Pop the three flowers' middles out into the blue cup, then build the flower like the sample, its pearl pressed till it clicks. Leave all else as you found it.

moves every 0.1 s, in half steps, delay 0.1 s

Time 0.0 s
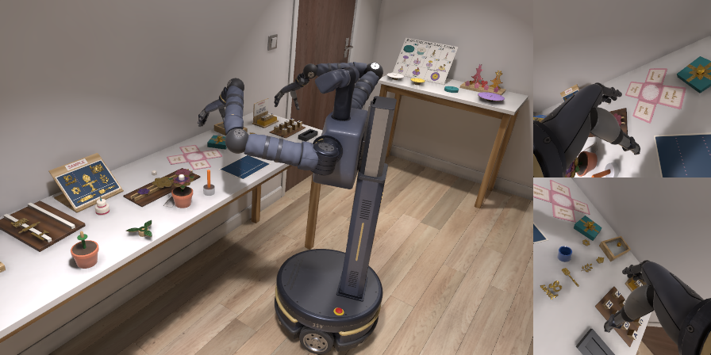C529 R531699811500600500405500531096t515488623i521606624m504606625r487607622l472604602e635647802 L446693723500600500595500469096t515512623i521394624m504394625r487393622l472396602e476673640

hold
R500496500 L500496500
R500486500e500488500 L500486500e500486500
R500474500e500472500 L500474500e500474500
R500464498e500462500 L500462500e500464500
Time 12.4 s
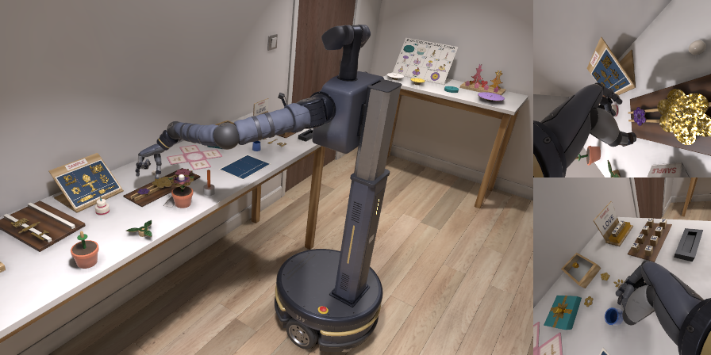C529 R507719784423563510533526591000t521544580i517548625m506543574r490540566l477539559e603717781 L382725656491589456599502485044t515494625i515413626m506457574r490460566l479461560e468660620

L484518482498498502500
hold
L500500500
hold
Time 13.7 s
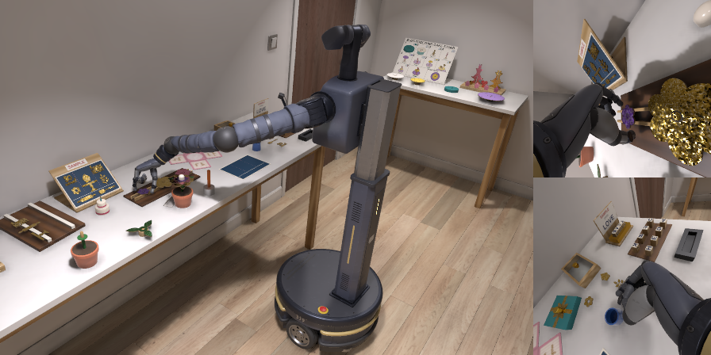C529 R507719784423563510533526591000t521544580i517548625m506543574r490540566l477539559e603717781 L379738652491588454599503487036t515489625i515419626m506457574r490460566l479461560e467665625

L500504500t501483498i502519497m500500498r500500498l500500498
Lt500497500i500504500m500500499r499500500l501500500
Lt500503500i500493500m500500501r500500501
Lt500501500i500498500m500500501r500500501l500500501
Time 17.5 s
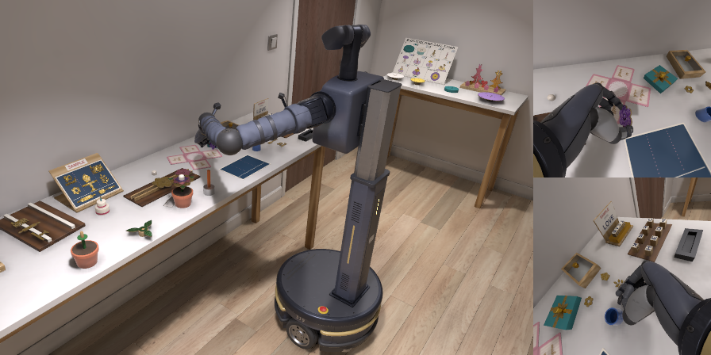C529 R507719784423563510533526591000t521544580i517548625m506543574r490540566l477539559e603717781 L446715725546578542581482445022t515479624i515430625m506455563r490457556l478458551e471663615

L581494589536512478500e496538536
L583498591536512478500e498546544
L583504591536512478500e503560550
L583508591536512478500e513576558
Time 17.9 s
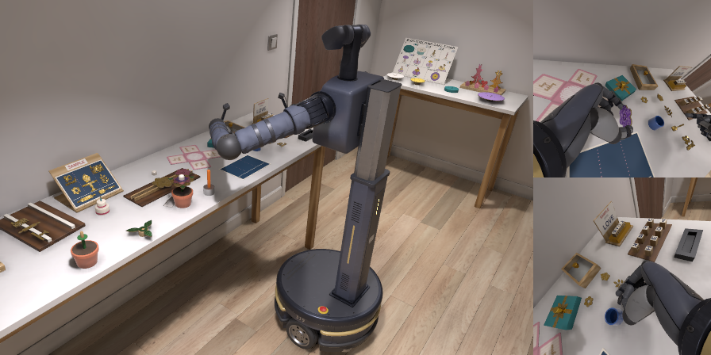C529 R507719784423563510533526591000t521544580i517548625m506543574r490540566l477539559e603717781 L465714746562555556573486433022t515479624i516429625m506455562r490457556l478458551e470672623

L583510591536510478500e529594564
L581514589536510478500e549610571
L577516583534510478500e567616575
L567518573530508482500e575604573
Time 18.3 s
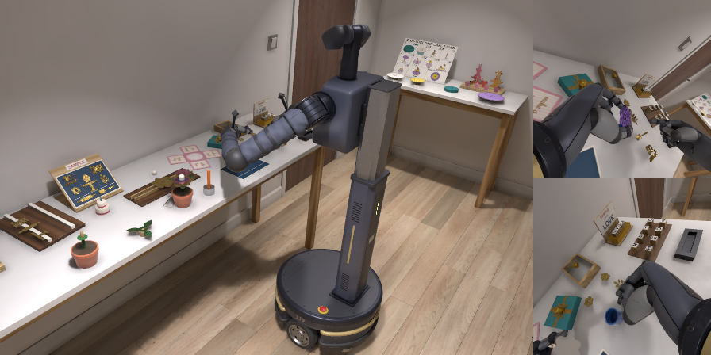C529 R507719784423563510533526591000t521544580i517548625m506543574r490540566l477539559e603717781 L483715766574527561565494424022t515479624i516429625m506455562r490457556l478458551e476692638

L542528544518504490500e559568551
R500498500 L516534514e536534522
L500522500502500500500e516514506
hold
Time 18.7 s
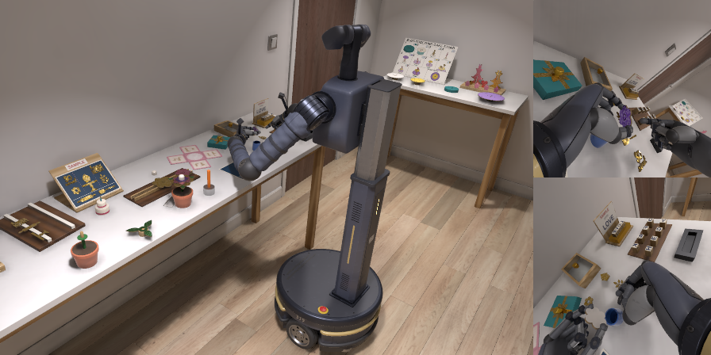C529 R507719784423563510533526591000t521544580i517548625m506543574r490540566l477539559e603717781 L491721774577515561562499422022t515479624i516429625m506455562r490457556l478458551e489708649

hold
hold
hold
hold
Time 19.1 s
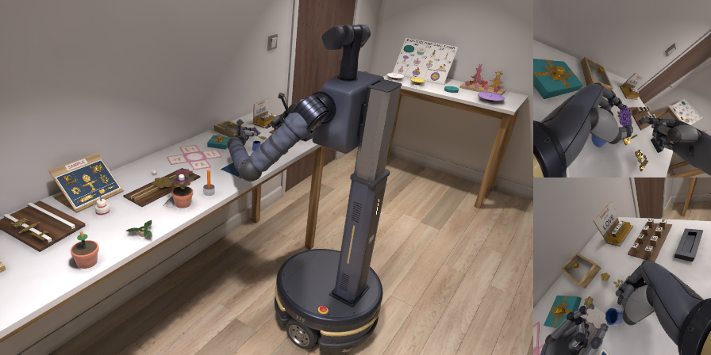C529 R507719784423563510533526591000t521544580i517548625m506543574r490540566l477539559e603717781 L491721774577515561562499422022t515479624i516429625m506455562r490457556l478458551e489709649

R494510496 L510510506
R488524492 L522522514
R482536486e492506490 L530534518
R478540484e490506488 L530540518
